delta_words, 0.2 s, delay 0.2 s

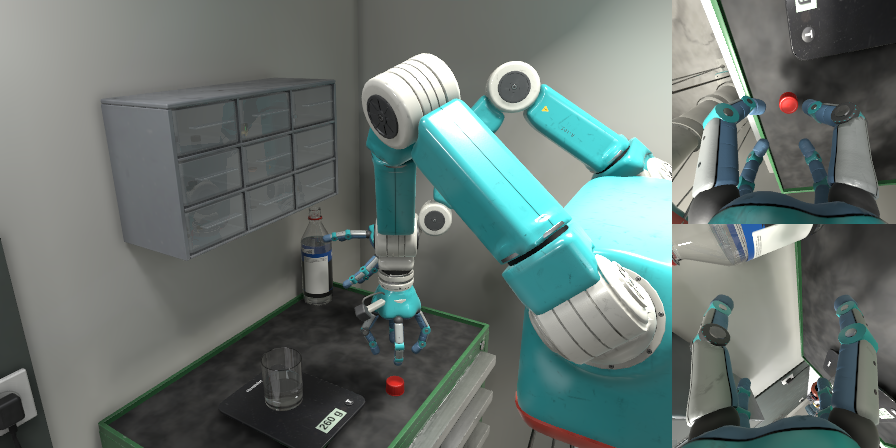R 9 464 1069, -87 47 12, 5 34 -94, 126, tips 0 -73 123, 72 0 123, 0 72 123, -72 0 123. L 94 537 836, 1 100 -1, -100 1 -1, 56, tips 0 35 123, 35 0 123, 0 -35 123, -35 0 123. Camera 639, -1 34 94, 100 2 0

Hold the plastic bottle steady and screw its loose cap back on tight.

R right 10 down 35 away 61 tipaway 14 cw 1 tipleft 11r500500500 L right 8 down 28 away 12 ccw 10 open 1t500500500i500500500m500500500r500500500
